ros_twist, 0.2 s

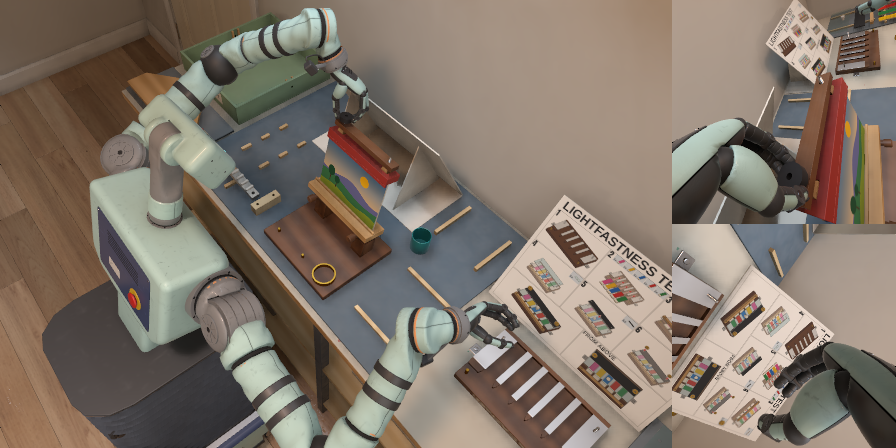R 484 -590 234, 48 -82 -33, 83 54 -14, 29, tips 12 18 104, 18 60 105, 4 60 105. L 551 -24 324, -29 -7 -96, -71 68 16, 22, tips 13 -22 104, 17 -57 105, 3 -56 105. Base. Camera -49 -726 1192, 37 45 -81, 78 -62 1

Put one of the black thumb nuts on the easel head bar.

right_twist: {linear: {x: 0.000, y: 0.000, z: 0.000}, angular: {x: 0.00, y: 0.00, z: 0.00}}
right_gripper: {position: 0.029}
right_thumb: {thumb_x: 0.000, thumb_y: 0.000, thumb_z: 0.000}
right_index: {index_x: 0.000, index_y: 0.000, index_z: 0.000}
right_middle: {middle_x: 0.000, middle_y: 0.000, middle_z: 0.000}
left_twist: {linear: {x: 0.000, y: -0.002, z: -0.001}, angular: {x: -0.31, y: -0.03, z: -1.27}}
left_gripper: {position: 0.006}
left_thumb: {thumb_x: 0.001, thumb_y: -0.008, thumb_z: -0.003}
left_index: {index_x: 0.001, index_y: 0.006, index_z: -0.003}
left_middle: {middle_x: 0.001, middle_y: 0.005, middle_z: 0.000}
cmd_vel: {linear: {x: 0.000, y: 0.000}, angular: {z: 0.00}}
